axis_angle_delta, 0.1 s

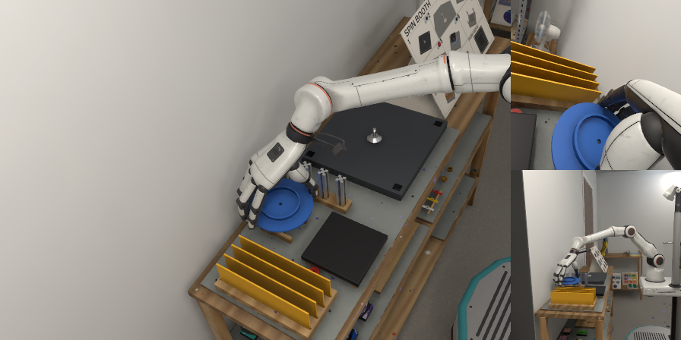R 703 410 103, -3 4 -100, 50 87 1, 136, tips 22 -18 173, 31 155 174, 6 152 176, -18 148 172, -40 145 147. Base. Camera 158 1031 1159, 47 -48 -74, -81 -57 -15

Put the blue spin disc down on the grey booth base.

position: -1.3 -1.7 4.2; rotation: -0.14 0.13 -0.98 0.5; gripper: 13.5; thumb: -0.1 2.6 0.4; index: -0.1 -2.3 0.6; middle: 0.1 -1.2 0.2; ring: 0.0 -0.4 0.1; little: 0.0 0.0 0.0
base: 0.0 0.0 0.0
